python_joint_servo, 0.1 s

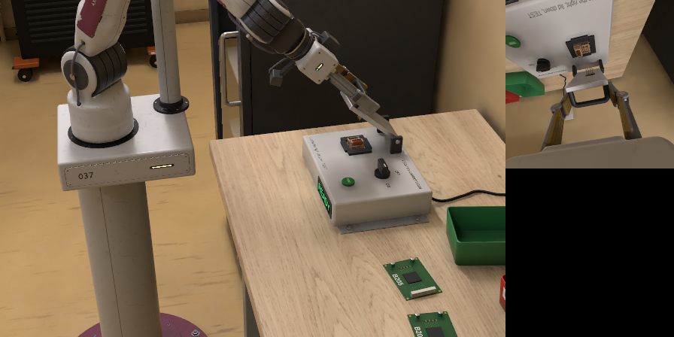R joints -46 18 104 59 36 -87, 340 535 1080, 0 73 -69, -100 0 0, 72. Camera 1779 46 1920, -82 15 -56, 19 98 -2
arm.servo_j([-0.808, 0.313, 1.823, 1.030, 0.622, -1.515])
arm.gripper.move(0.072)

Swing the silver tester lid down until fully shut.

arm.servo_j([-0.742, 0.298, 1.969, 1.234, 0.620, -1.798])
arm.gripper.move(0.067)
